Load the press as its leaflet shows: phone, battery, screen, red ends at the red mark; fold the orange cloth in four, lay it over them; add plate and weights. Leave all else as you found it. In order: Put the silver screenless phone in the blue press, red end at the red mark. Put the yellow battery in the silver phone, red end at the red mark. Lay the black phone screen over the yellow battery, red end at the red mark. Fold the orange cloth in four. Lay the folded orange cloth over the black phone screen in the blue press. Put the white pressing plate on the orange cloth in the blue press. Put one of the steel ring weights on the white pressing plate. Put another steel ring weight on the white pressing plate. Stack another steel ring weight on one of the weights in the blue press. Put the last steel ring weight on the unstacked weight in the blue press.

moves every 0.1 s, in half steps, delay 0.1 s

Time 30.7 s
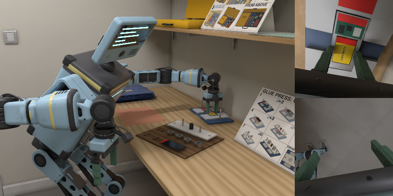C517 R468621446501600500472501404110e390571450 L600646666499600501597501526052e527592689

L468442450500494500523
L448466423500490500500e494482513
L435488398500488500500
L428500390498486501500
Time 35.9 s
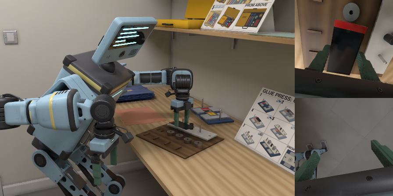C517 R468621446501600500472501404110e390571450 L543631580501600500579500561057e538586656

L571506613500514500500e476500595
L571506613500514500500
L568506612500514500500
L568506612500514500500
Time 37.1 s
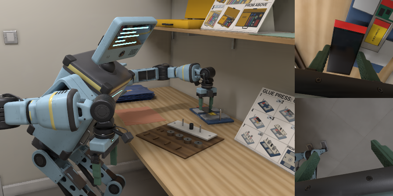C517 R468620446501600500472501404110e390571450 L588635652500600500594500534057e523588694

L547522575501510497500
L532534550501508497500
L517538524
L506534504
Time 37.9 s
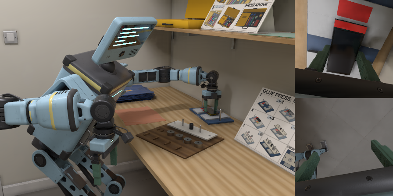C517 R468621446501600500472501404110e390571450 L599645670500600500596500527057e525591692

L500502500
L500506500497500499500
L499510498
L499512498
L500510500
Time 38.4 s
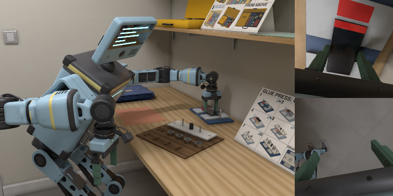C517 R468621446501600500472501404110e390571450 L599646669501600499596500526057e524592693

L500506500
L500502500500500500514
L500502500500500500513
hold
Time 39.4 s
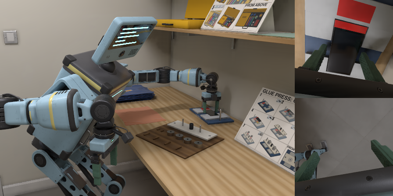C517 R468621446501600500472501404110e390571450 L598646669500600499596500526070e524592693

L445462428500518500500
L433468409500524500500e489486517
L425472401501524502500
L423474400501524502500
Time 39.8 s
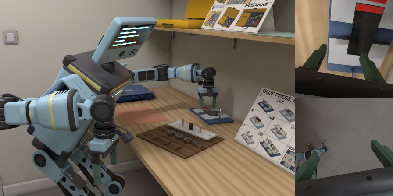C517 R468621446501600500472501404110e390571450 L589636656501600499599499515070e522589696

L423474400499524503500
L425472399499526503500
L425474399501526502500
L425474399500524500500e522484465
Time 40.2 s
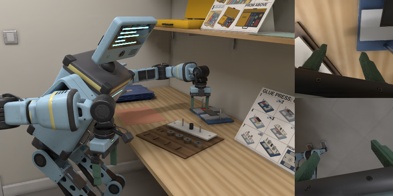C517 R468621446501600500472501404110e390571450 L572631635501600500600499497070e523587694

L428474402500522500500
L436476414501520502500
L445482428501518502500
L458486447499514503500
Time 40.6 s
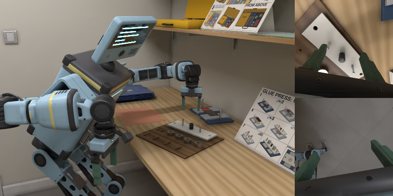C517 R468621446501600500472501404110e390571450 L557625615501600500598499480070e529585685

L470490464498510501500
L485494482
L495498493
hold
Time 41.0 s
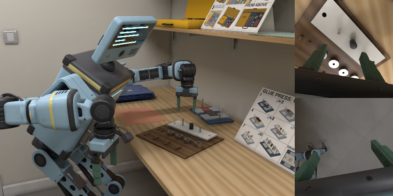C517 R468621446501600500472501404110e390571450 L551623607501600500596499473070e531584680

hold
B498501503
B493503512
B486506525
L499500503500500500500 B479509538
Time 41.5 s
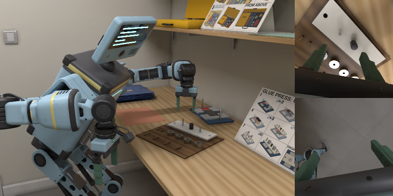C517 R469621448501600501474501404110e391571450 L550623609500600500597500474070e529584682

B472511549
B466513559
B462515567
B459516573
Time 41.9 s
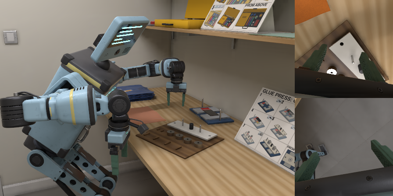C517 R479621463501600501487501401110e402571455 L536623634500600500599500488070e506584704

B457516576
B456516577
L497498499 B457516575
B460516572
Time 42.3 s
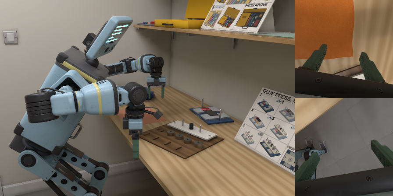C517 R490621492500600501510501400110e417571466 L508623671500600500599500510070e462584732

B463514566
B468512557
B474511547
B480509536
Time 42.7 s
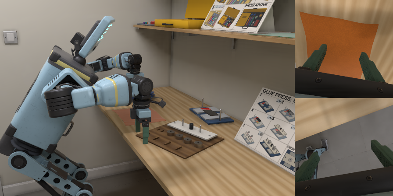C517 R494620518500600501529500404110e428571478 L476623698501600500595500530070e419584748

B487506523
B494502510
hold
hold
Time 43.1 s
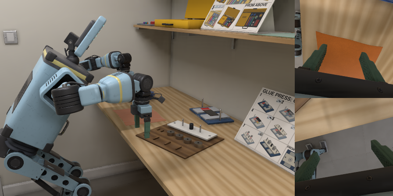C517 R494620528501600501536500407110e431571484 L462623706501600500593499537070e402584752

hold
hold
hold
hold
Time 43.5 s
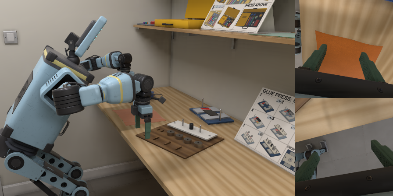C517 R494621528500600501536501407110e431571483 L463623705500600500593500537070e403584752

hold
R507504533500512500460 L523508505500500500466
R517510566500526500460 L547518507500502500500
R522514581500532500460 L563526510
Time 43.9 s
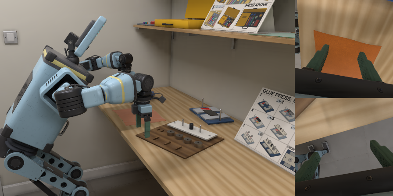C517 R495621532501600501531501405099e433573484 L466624706500600500593500537055e404584751

R522514583500532500460e594616539 L568528512500502500500
R520514588500534500460e597602560 L570526512
R526514605500540500473e600568575 L580530512502502499500
R530518623500546500500e596538581 L590534515502504499500
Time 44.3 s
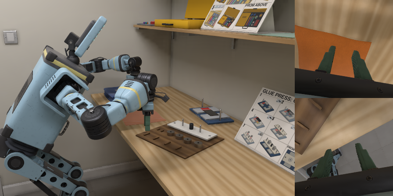C517 R500624551500600501506501400042e453595492 L481630708500600500593500536036e412586746

R533518631500548500500e591512587 L584534515
R531518631500550500500e581492588 L570526514
R530518629500550500500e574474591 L552520510
R530518629502550499500e566462593 L536512507501502497500
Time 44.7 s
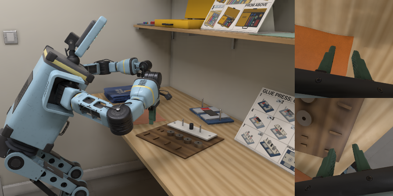C517 R506627579500600500470500405036e473599511 L497636711499600500594501534036e423588736

R532520629501550497500e557464597 L518508502
R532518629501550497500e550480608
R530518629502550499500 L502500499
R530522629503550501500
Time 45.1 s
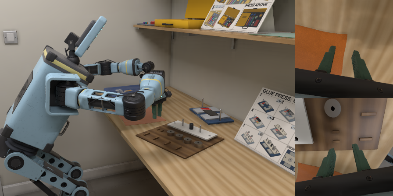C517 R513631607501600499438500422036e485593533 L500637712500600500594500533036e426588732

R533522631502550499500
R531522627502548499500
R527518615502544499500
R524516600502538499500
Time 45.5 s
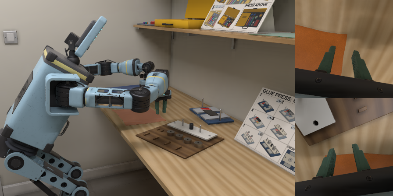C517 R519635634500600499414499448036e491593560 L501638712500600500594500533036e426589732

R518514576502530499500
R514512552502522499500
R509508526
R503504509502504499500
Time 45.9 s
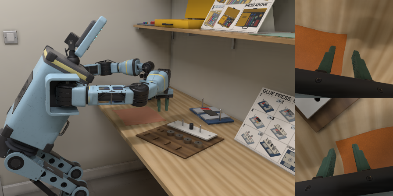C517 R522637649500600499406500466036e489593580 L501638712500600500594500533036e426589732

hold
hold
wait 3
R502502499
hold
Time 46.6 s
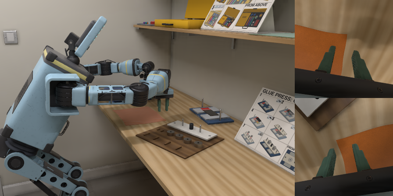C517 R522637649500600500406500467036e488593581 L501638712500600500594500533036e426589732

hold
hold
R499522504 L496522499
R499546509 L492546501
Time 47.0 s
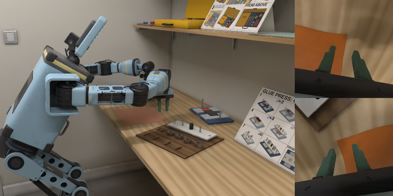C517 R523638649500600500406500467036e488593581 L501638712500600500594500533036e426589732

R500558513500498500500 L492558501
R500552513 L492552501
R501542508 L494540500
R501528504 L496530501
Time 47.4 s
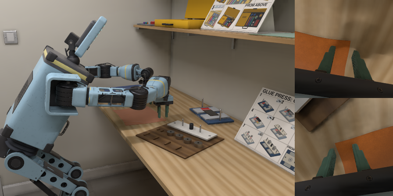C517 R523649652500600500406500466036e487598583 L499649712500600500594500533036e425594734

R501520502 L500522500
R500516500 L500518500
R498510501
L500506500
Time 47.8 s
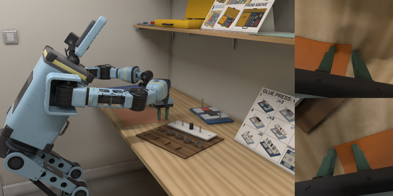C517 R523652652500600500406500466036e487600584 L498653712500600500594500533036e424596734

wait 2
R495508498500500500488 L495506498497500499488
R490508495500500500476 L490506497497500499476
R487506494 L488506496500500500500
R490506495500500500492 L490506495500500500490
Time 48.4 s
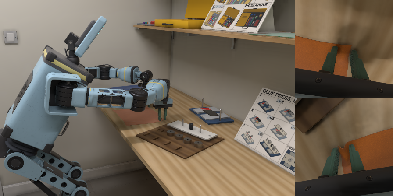C517 R521652652500600500406500466015e487600583 L497653711500600499594500533021e423597735

R490508495500500500494 L490506495500500500494
R490508495 L488506496500500500495
R492508494
L496506499
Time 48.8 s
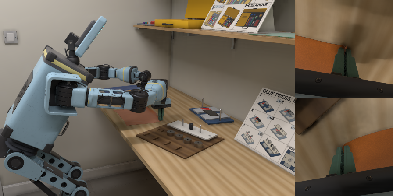C517 R519652651501600501406501466003e488601580 L495653710501600500594499533003e422597736

hold
hold
hold
R490482495499502498500 L490480497502500499500
R478456491502502495500 L478454491502500495500
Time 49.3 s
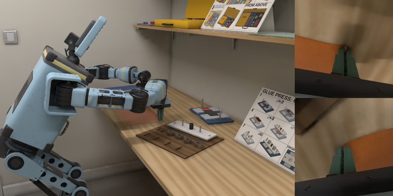C517 R519652651501600501406501466003e488601580 L495653710501600500594499533003e422597737

R465436485505500490500 L466434486505500490500
R452436478506500485500 L453436480506500487500
R438450475506502481500 L438450473509500482500
R424468469507502478500 L421468468509500478500
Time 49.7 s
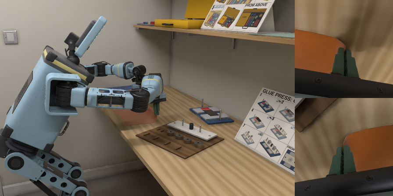C517 R512641648508600504406509467003e490597571 L488641707508600503594492533003e416592743

R416486466509500476500 L414486466509500478500e442490541
R414502466509500478500 L414502464510500480500
R422516470508500480500 L421516466509500482500
R433524472505500483500 L431524471506500485500
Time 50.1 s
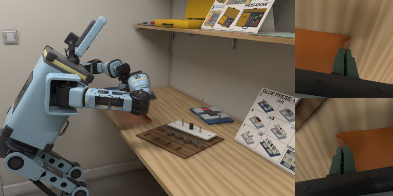C517 R494637641525596510409527469003e490597559 L470637700524596511591473532003e404590751

R444526479504500488500 L444528479504500488500
R454530482504500492500 L454530482504500492500
R461532484502500495500 L461534484502500495500
R463534485501500496500 L462536483501500497500
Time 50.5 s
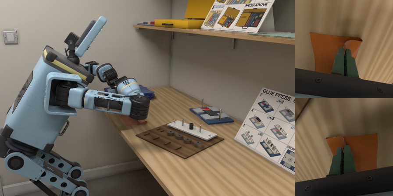C517 R482643636534593514412537470003e489602556 L457643695534593514588463531003e399594754

R468532488501500496500 L468532486501500497500
R473528488501500496537 L473528488501500496537
R480516490 L478516493501500497500
R485506494 L483506495
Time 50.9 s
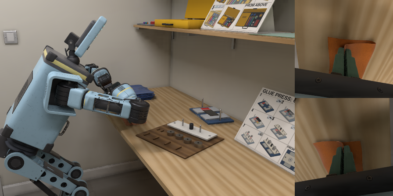C517 R475649633537592515413540470005e488606555 L450649692537592515587460530007e398598754

R488500496 L488500496
R486500496 L490498495e502494499
R488502496 L487500494e502494499
R488502496 L490500495
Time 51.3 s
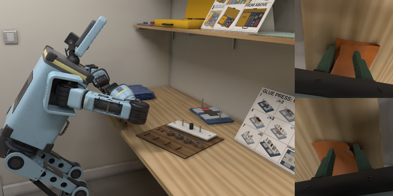C517 R472650632538591515413540470040e488607556 L448650691537592515587460530040e397598754

R492502496 L493500498
hold
hold
hold
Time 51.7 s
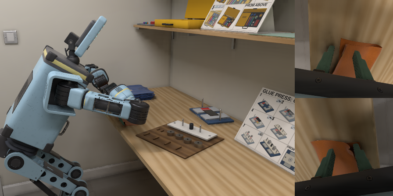C517 R470650631537592515413540470040e488607556 L446650691537592515587460530040e397598754

R500478500e510458503 L501474497
R501452496e513438500 L504452492500504500500
R505434473499500504500e507428472 L514448474499520504500
R509434446498500511500e498428439 L527458450499540511508
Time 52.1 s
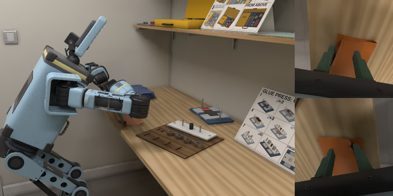C517 R470645631538592515413540470040e490600557 L446645690537592515587460529040e398595754

R515436421495502517500e488440405 L541472424501560516500
R515440404494502519500e475458384 L550486406502572518500
R516444395492502520500e463468380 L555492401500576519500
R516444393492502520500e452472385 L553492401501578521500
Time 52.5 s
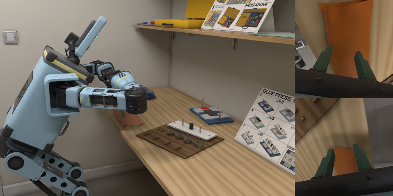C517 R473630612526596511409529470040e487588538 L456638673528596500595472485048e411591747

R516442393492502520500 L551492404505578520500
R516442393492502520500 L550492406510578516500
R515444395492502520500 L551492410511576513500
R514446400491502518500 L549492415513574513500
